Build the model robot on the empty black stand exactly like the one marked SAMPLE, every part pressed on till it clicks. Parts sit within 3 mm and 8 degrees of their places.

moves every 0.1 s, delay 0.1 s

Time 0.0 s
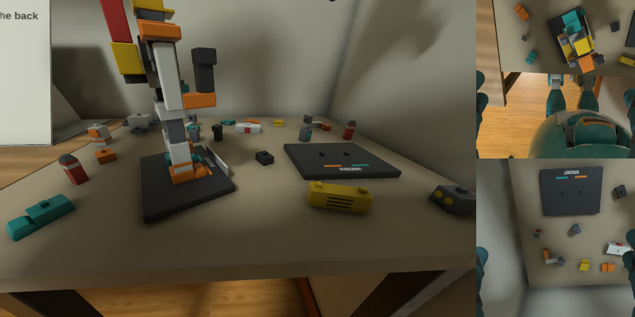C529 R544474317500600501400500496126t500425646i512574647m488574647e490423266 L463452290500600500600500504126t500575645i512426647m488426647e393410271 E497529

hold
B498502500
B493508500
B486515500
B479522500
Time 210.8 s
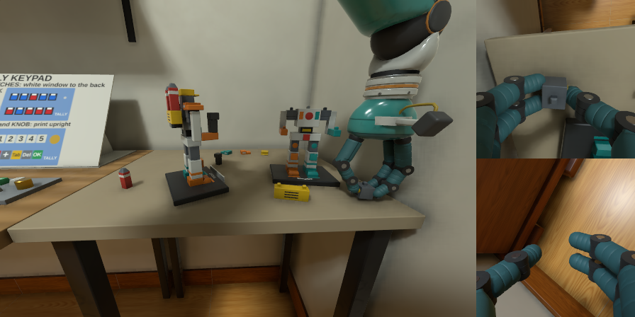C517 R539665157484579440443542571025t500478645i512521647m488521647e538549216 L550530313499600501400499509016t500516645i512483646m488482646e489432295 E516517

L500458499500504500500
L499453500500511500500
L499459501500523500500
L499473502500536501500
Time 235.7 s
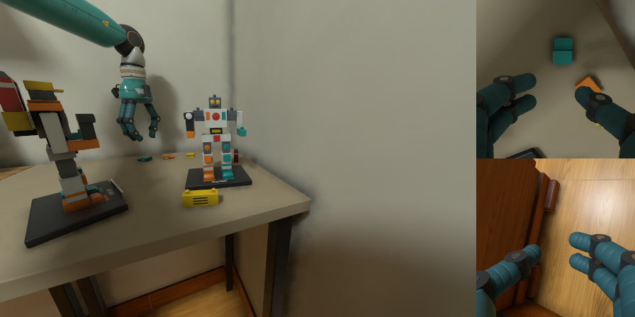C517 R539665157484579440443542570025t500478645i512521647m488521647e538549216 L424518367500600499530501595036t500527646i512474647m488474647e390445303 E516517

L494504505
hold
L500500500
hold
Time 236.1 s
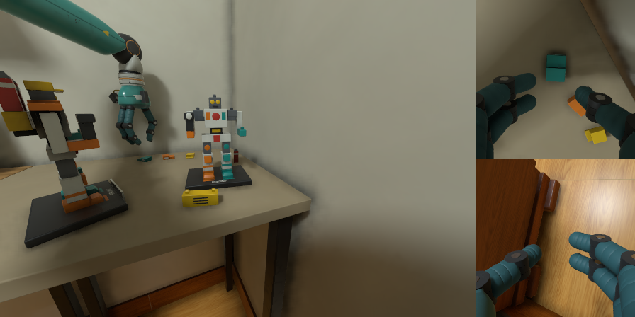C517 R539665157484579440443542571025t500478645i512521647m488521647e538549216 L421520370500600500528500596036t500527646i512474647m488474647e390447303 E516517

L501501500
L501507500
L500515500500499500500
L500521500e503503503
L501523500500500500500
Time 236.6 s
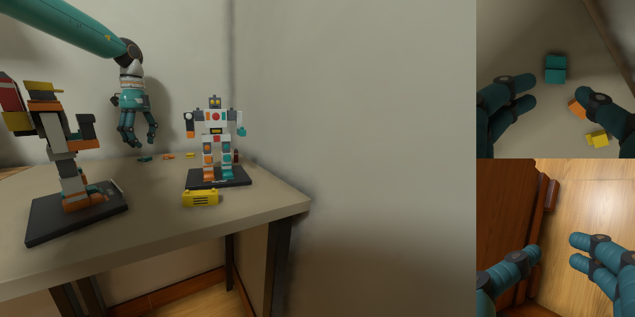C517 R539665157484579440443542571025t500478645i512521647m488521647e538549216 L421525370500600500527500596036t500527646i512474647m488474647e391448304 E516517

L501521500
L500519500
L500513500
L500509500
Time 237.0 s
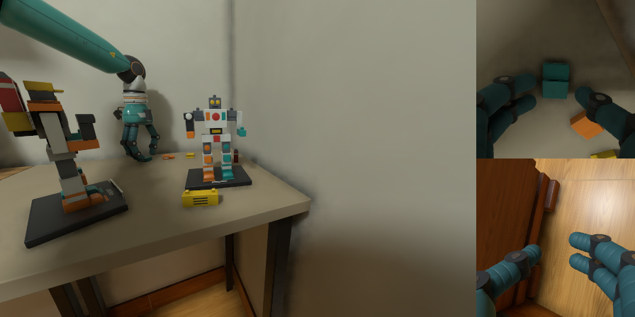C517 R539665157484579440443542570025t500478645i512521647m488521647e538549215 L421534370500600499527501596036t500527646i512474647m488474647e392451306 E516517

hold
Lt500495500i500504500m500505500
Lt500494500i500511500m500511500
hold
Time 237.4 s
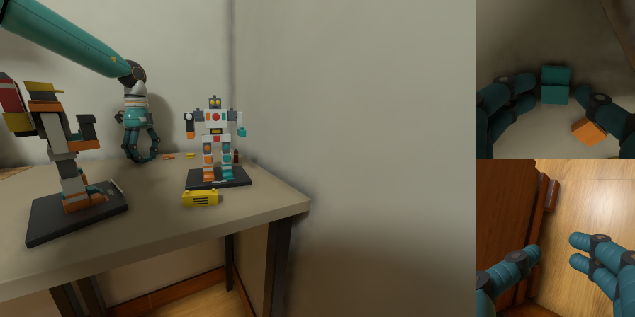C517 R539665157484579440443542571025t500478645i512521647m488521647e538549215 L421535370500600500527500596034t500526646i512475647m488474647e392451306 E516517

Lt500494500i500505500m500505500
Lt500497500
Lt500489496i500507497m500507497
Lt500480491i500515494m500515494
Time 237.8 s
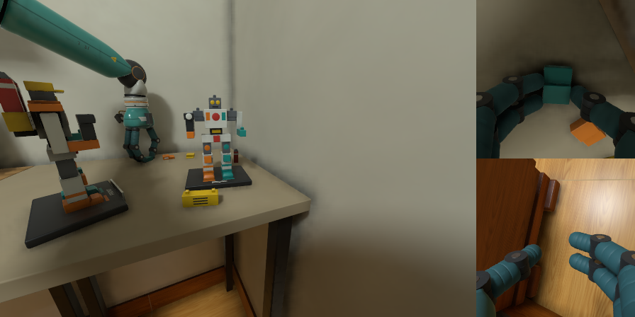C517 R539665157484579440443542571025t500478645i512521647m488521647e538549215 L421535370500600500527500596023t500521646i512481647m488481647e392451306 E516517

Lt500475488i500520492m500520492
Lm500520492
Lt500476488i500520492m500520492
Lm500521492
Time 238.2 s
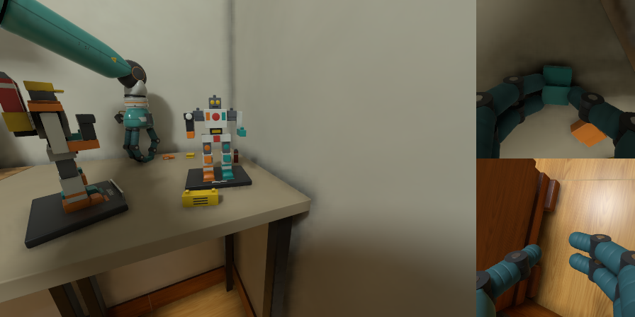C517 R539665157484579440443542571025t500478645i512521647m488521647e538549215 L421535370500600500527500596019t500519645i512482646m488482646e392451306 E516517

Lt500476488
hold
L499501499
L500494499
L501485498500501500500
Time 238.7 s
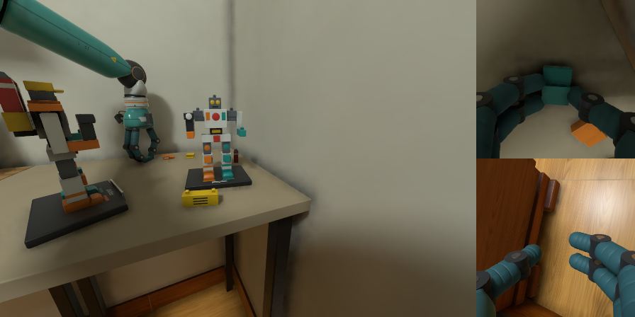C517 R539665157484579440443542570025t500478645i512521647m488521647e538549215 L421534370500600499527500596019t500519644i512482646m488482646e392451306 E516517

L505472494500508500500
L511464487500517501500
L520463478500531501500
L527465470500542500500
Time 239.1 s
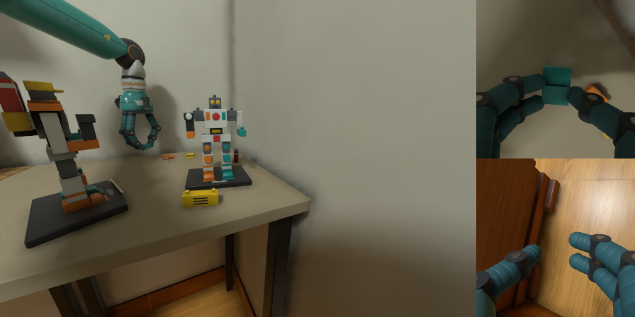C517 R539665157484579440443542571025t500478645i512521647m488521647e538549215 L426520364499600500552500585019t500519644i512482646m488482646e389445302 E516517

L531469465499546500500e493486489
L533472463499547501500e497487492
L536472464499548501500e500488495
L537472467499548500500
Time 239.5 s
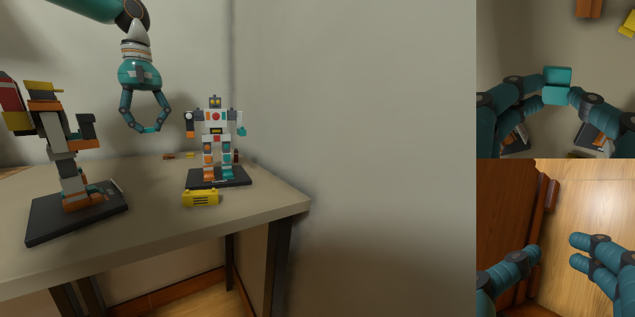C517 R539665157484579440443542570025t500478645i512521647m488521647e538549216 L441506348499600501596501530019t500519644i512482646m488482646e387439298 E516517

L541472473498547500500
L545473478498547500500
L548472486499547500500
L549472492499548500500e535488518
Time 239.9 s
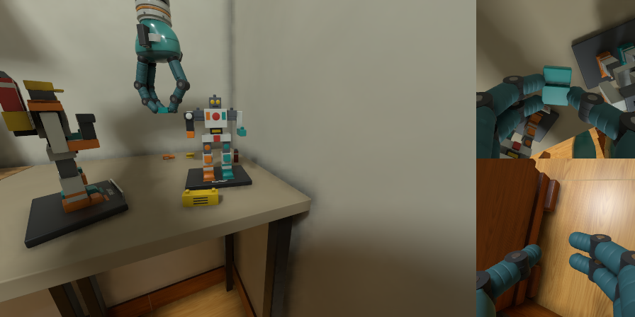C517 R539665157484579440443542571025t500478645i512521647m488521647e538549216 L460494339499600500591501459019t500519644i512482646m488482646e395436303 E516517

L550473496499548500500e541487518
L550474498499547500500e543489517
L551479499499542500500e546492516
L548488500499535500500
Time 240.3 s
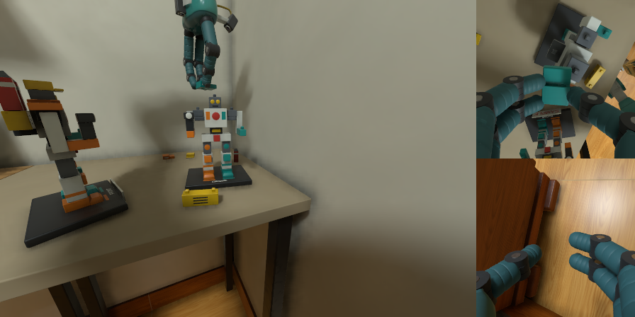C517 R539665157484579440443542571025t500478645i512521647m488521647e538549216 L482483338498600500543500410019t500519644i512482646m488482646e414431310 E516517

L533507500500521500500
L515524500500508500500
L504526500
L501519500
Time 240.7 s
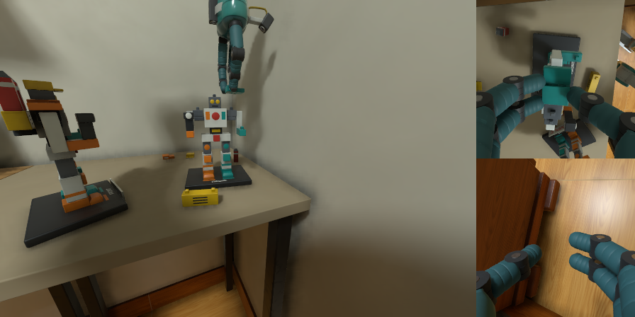C517 R539665157484579440443542570025t500478645i512521647m488521647e538549216 L491489338498600499525500403019t500519644i512482646m488482646e422434314 E516517

L500510500
hold
hold
hold
L500502500502501500500t500476489i500522491m500523490
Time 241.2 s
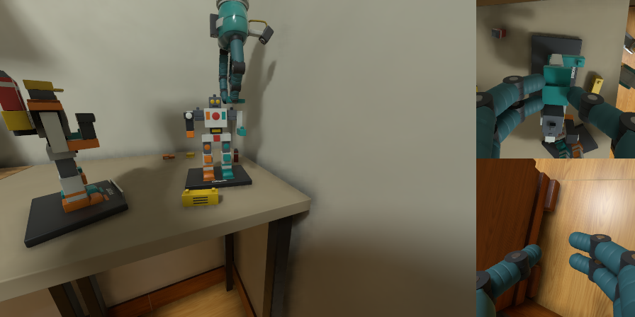C517 R539665157484579440443542571025t500478645i512521647m488521647e538549216 L491492338498600499525500403019t500519644i512482646m488482646e422435314 E516517

L500504499504502499500
L499506499
L500506500
L501508500500500501500
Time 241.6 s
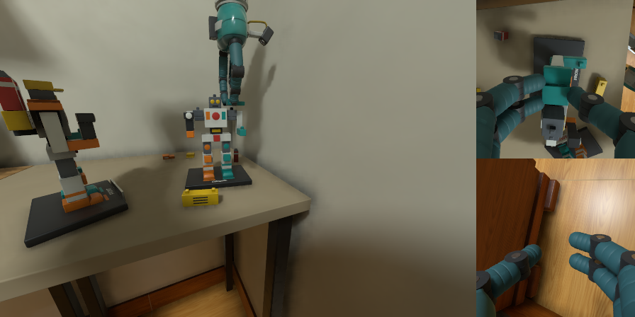C517 R539665157484579440443542571025t500478645i512521647m488521647e538549216 L491494337499600503523503403019t500519644i512482646m488482646e420435314 E516517

L501509500500500502500
L502512500499500504500
L502517501498500506500e515502504
L500518501498500505500t500474487i500521491m500521491
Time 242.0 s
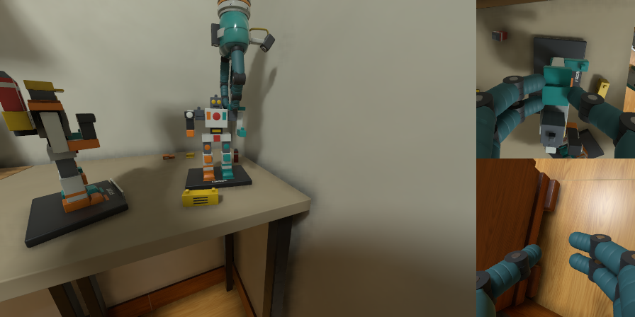C517 R539665157484579440443542571025t500478645i512521647m488521647e538549216 L492496338495600503523504403019t500519644i512482646m488482645e424436315 E516517

L499517500
Lt500473486i500522491m500522492
L498514499
L497506499499500497500
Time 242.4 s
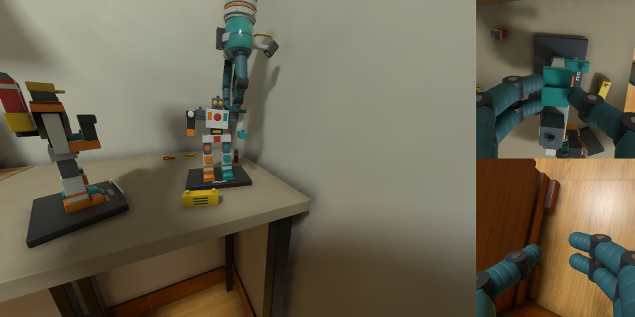C517 R539665157484579440443542571025t500478645i512521647m488521647e538549216 L492497338492600503523505403019t500518644i512482646m488482644e425436316 E516517

L496498499500500494500
L497498500
hold
hold
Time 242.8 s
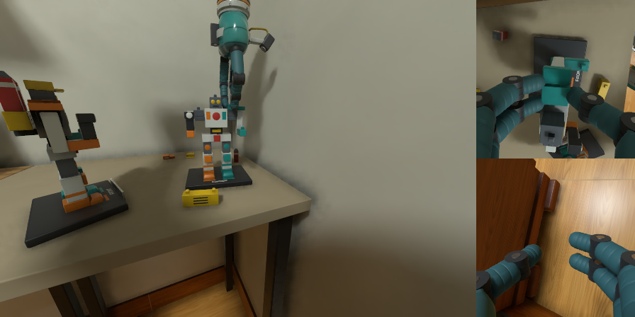C517 R539665157484579440443542571025t500478645i512521647m488521647e538549216 L491496338497600503523504403019t500518644i512482646m488482646e421435314 E516517

hold
L499498500499500499500
L499495500
L500496500500500499500
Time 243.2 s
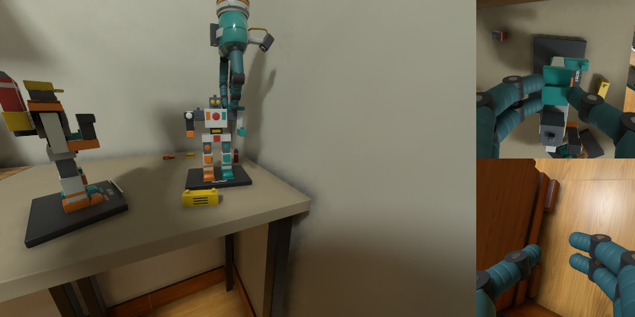C517 R539665157484579440443542571025t500478645i512521647m488521647e538549216 L491496338498600503523503403019t500518644i512482646m488482646e421435314 E516517

hold
hold
hold
hold
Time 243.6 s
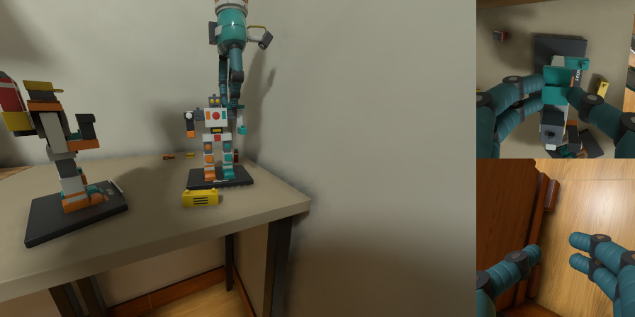C517 R539665157484579440443542571025t500478645i512521647m488521647e538549216 L491495338499600503523503403019t500518644i512482646m488482646e420435314 E516517

L501501499t500486495i500512497m500512496
L501503499t500499500i500501500m500501500
L500503500t500501500i500499500m500499500
L499501500t500502500i500497500m500497500
L499495500t500503500i500496500m500496500
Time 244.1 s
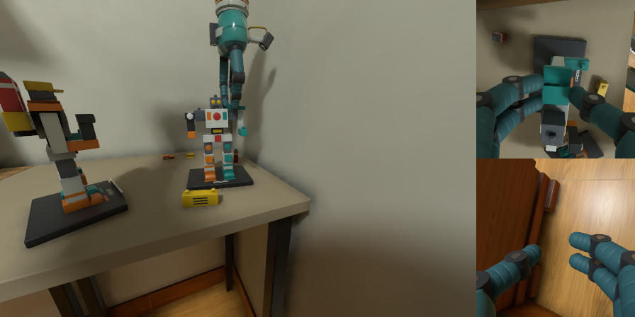C517 R539665157484579440443542571025t500478645i512521647m488521647e538549216 L491496337499600503523503403023t500521645i512481646m488480647e420436314 E516517

L499487501500499500500t500505500i500494500m500494500
L497476504500496500500t500506500
L493472508500490500500t500503500i500497500m500497500
L486484516500475499500t500501501m500499500
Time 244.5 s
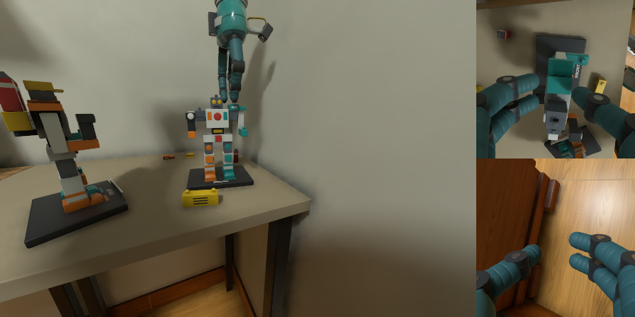C517 R539665157484579440443542571025t500478645i512521647m488521647e538549216 L490488339499600503528503404034t500526645i512475646m488475647e420433313 E516517

L480502522500462499500e492498497
L479513524500456499500e491501498
L481515523500455498500e492503499
L481516523500454498500
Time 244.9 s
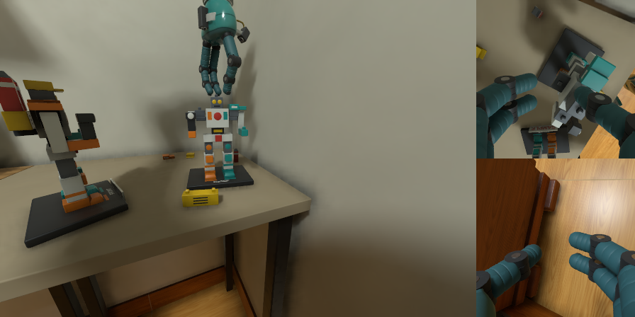C517 R539665157484579440443542571025t500478645i512521647m488521647e538549216 L482489348499600502576502435034t500526646i512475646m488475647e416433312 E516517

L481516522500454499500
L481517521500455500500
L481517522500455499500
L481516522501454499500
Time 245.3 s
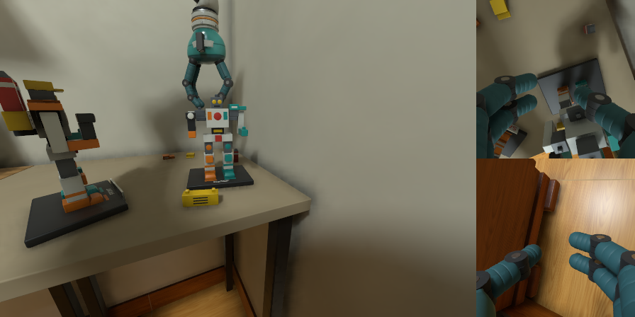C517 R539665157484579440443542571025t500478645i512521647m488521647e538549216 L474496358499600501600501498034t500526646i512475646m488475647e414436313 E516517

L480516522500454500500e499504501
L482516521500455499500e501504502
L482516522500455499500e502506503
L481516522500454500500e503507503
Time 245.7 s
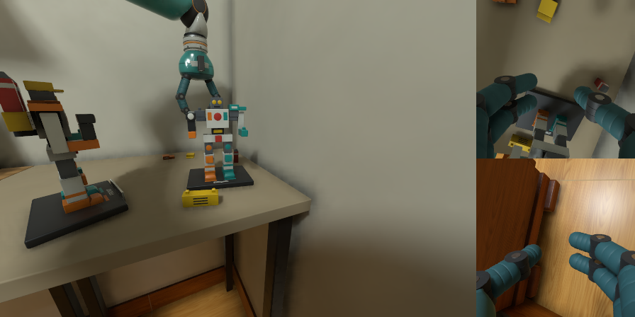C517 R539665157484579440443542570025t500478645i512521647m488521647e538549216 L466503367500600501577500564034t500526646i512475646m488475647e414439314 E516517

L482515521500455500500
L483517520500456500500
L483518520500458500500
L485518517500466500500
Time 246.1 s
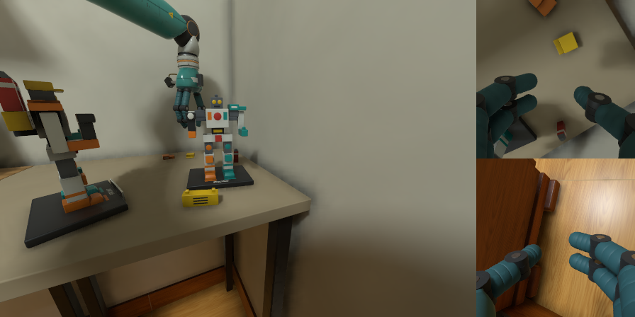C517 R539665157484579440443542571025t500478645i512521647m488521647e538549216 L458511377499600500520500598034t500526646i512475646m488475647e417443316 E516517

L488520513500474500500
L493519509501485500500
L497515504501495500500
L499509501500499500500
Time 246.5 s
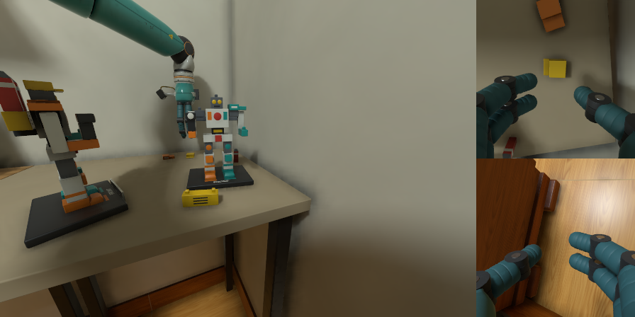C517 R539665157484579440443542571025t500478645i512521647m488521647e538549216 L453519382500600500487500599034t500526646i512475646m488475647e418448317 E516517

hold
hold
hold
L500511500
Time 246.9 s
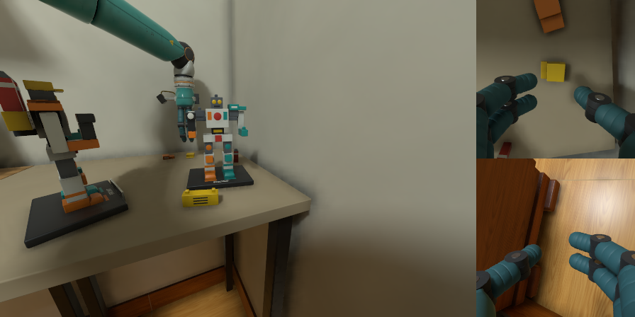C517 R539665157484579440443542571025t500478645i512521647m488521647e538549216 L453520382500600499487500599034t500526646i512475646m488475647e418448317 E516517

L500522500
L500527500
L500525500
L500520500
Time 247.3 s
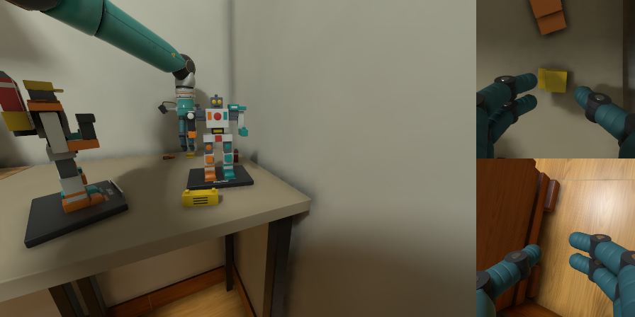C517 R539665157484579440443542570025t500478645i512521647m488521647e538549216 L453531382500600499487501599034t500526646i512475646m488475647e419453318 E516517

L500513500
L500506500
hold
hold
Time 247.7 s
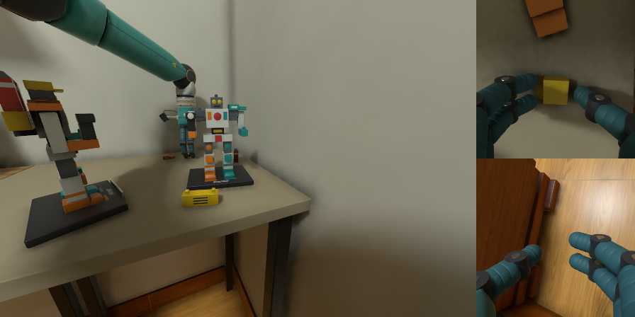C517 R539665157484579440443542571025t500478645i512521647m488521647e538549216 L453534382500600500487500599034t500526646i512475646m488475647e419455319 E516517

Lt500495500i500504500m500504500
Li500510500m500510500
Lt500495500m500507500
Lt500495500i500505500m500505500
Lt500498500i500501500m500501500
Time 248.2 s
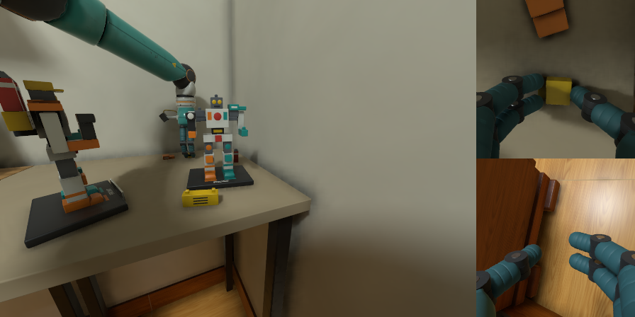C517 R539665157484579440443542571025t500478645i512521647m488521647e538549216 L453534382500600499487500599024t500522646i512481647m488481647e419455319 E516517

Lt500492497i500505498m500505498
Lt500487494i500510496m500510496
Lt500483493i500513495m500513495
Lt500485494i500514495
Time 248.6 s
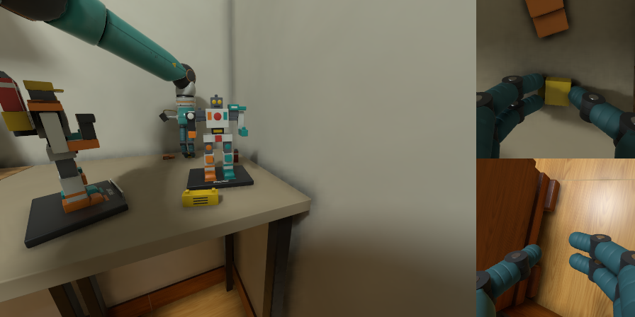C517 R539665157484579440443542571025t500478645i512521647m488521647e538549216 L453534382500600499487500599022t500520645i512481647m488481647e419455319 E516517

Lm500514495
Li500515494
Lt500486495
hold
L500500500
L500493500e500494499
L500484500e500488498
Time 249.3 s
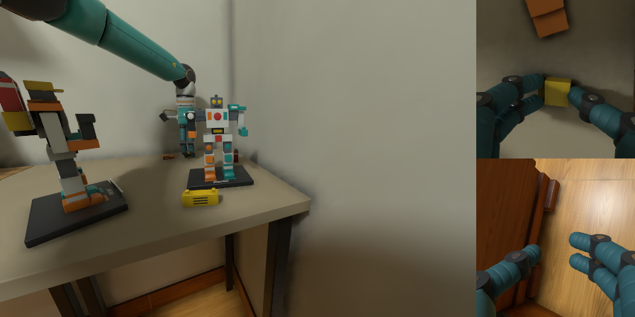C517 R539665157484579440443542570025t500478645i512521647m488521647e538549216 L453533381500600499487501599022t500519644i512481647m488481647e419454319 E516517

L500471500
L501462498
L506455491499499500500
L511453482499498500500
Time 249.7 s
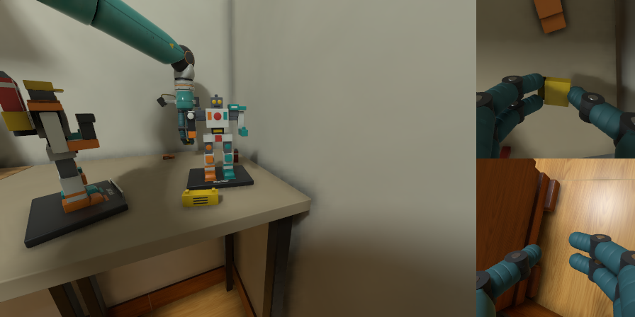C517 R539665157484579440443542570025t500478645i512521647m488521647e538549216 L454517380500600499486501599022t500519644i512481647m488481647e417446317 E516517

L518457473499497500500
L523463465498497500500
L526468461497497501500
L527471460497497501500
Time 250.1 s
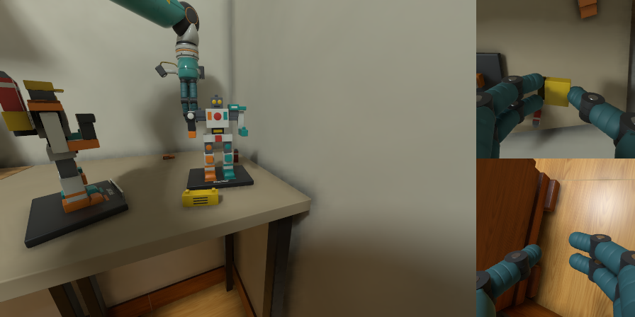C517 R539665157484579440443542571025t500478645i512521647m488521647e538549216 L463500366499600497482502598022t500519644i512481647m488481647e414435312 E516517

L527471459498497500500e499478490
L526472460498497500500
L527472460498498500500
L525476462498498500500
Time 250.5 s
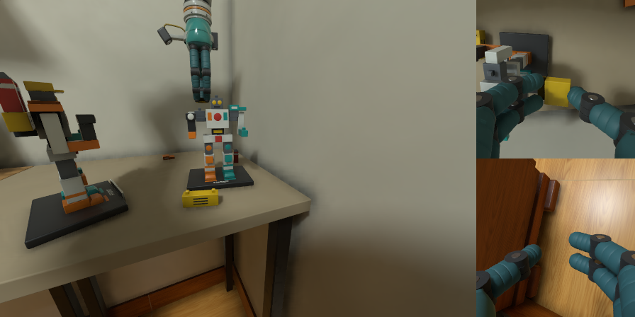C517 R539665157484579440443542571025t500478645i512521647m488521647e538549215 L475488348499600495478504597022t500519644i512481647m488481647e414426308 E516517

L522482466498498500500
L518490472
L511502483499499500500
L505509493
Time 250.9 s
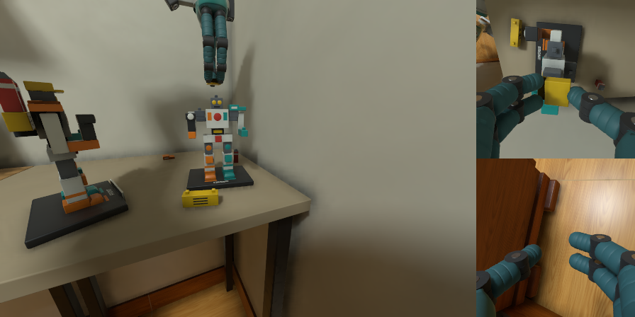C517 R539665157484579440443542571025t500478645i512521647m488521647e538549215 L483484336499600494476505597022t500519644i512481647m488481647e416423307 E516517

L502508499
Lt500487496i500516494m500515495
L500501500
hold
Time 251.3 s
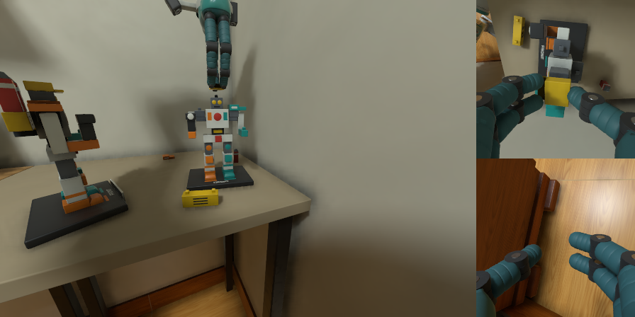C517 R539665157484579440443542571025t500478645i512521647m488521647e538549215 L483486335499600494475506597022t500520645i512481647m488481647e416424307 E516517

hold
hold
L500502500
L500505499501500500500
L500507500
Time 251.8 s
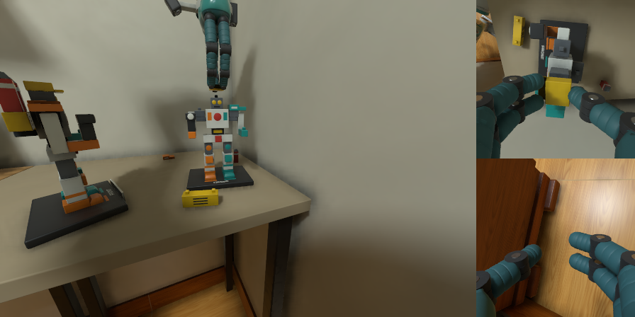C517 R539665157484579440443542571025t500478645i512521647m488521647e538549215 L483486335499600494475506597022t500520645i512481647m488481647e416424307 E516517

L500507500
L500506500
L500505500e501498499
hold
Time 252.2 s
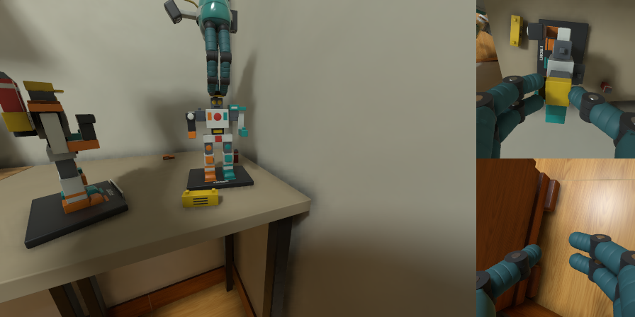C517 R539665157484579440443542570025t500478645i512521647m488521647e538549215 L483489335499600494475505597022t500520645i512481647m488481647e416424307 E516517

hold
hold
Lt500483494i500518492m500517493
L500502500t500474488i500525488m500524489
L500507500t500473487m500525488
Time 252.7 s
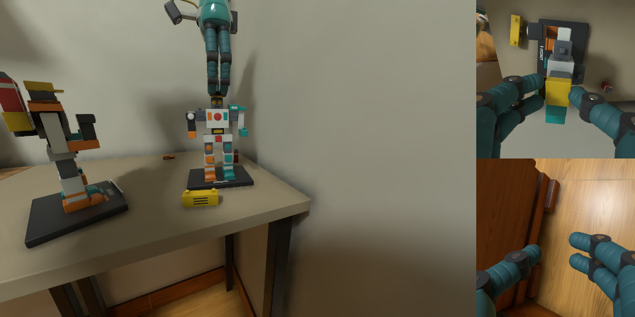C517 R539665157484579440443542571025t500478645i512521647m488521647e538549216 L483489335499600494475505597021t500520645i512481647m488481647e416424307 E516517

L500511500t500473487i500526487
L500512500t500474488i500527487m500526488
L499513501t500473487i500525489m500525489
hold
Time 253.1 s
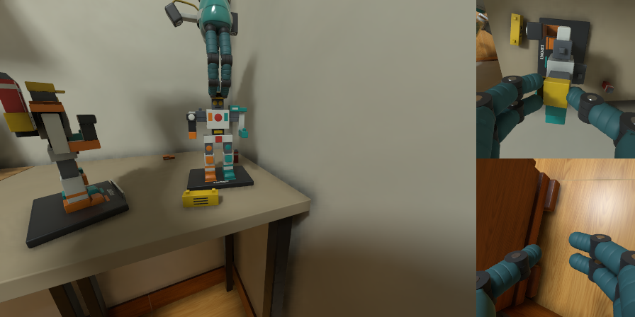C517 R539665157484579440443542571025t500478645i512521647m488521647e538549216 L484490335500600495476505597020t500518643i512480647m488480647e416424308 E516517

L499511502
L499506501
L499500501
hold
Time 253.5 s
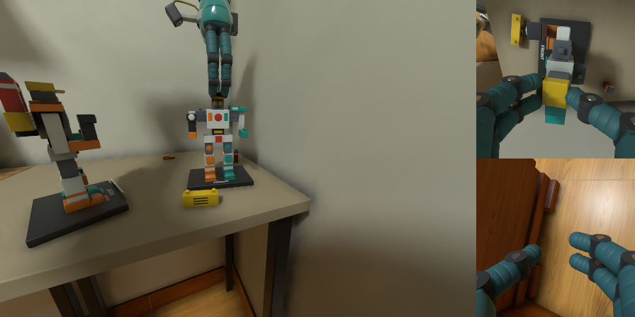C517 R539665157484579440443542570025t500478645i512521647m488521647e538549216 L484489335499600494476506597020t500517643i512480647m488480647e416424308 E516517

L500500500
hold
hold
L501498500
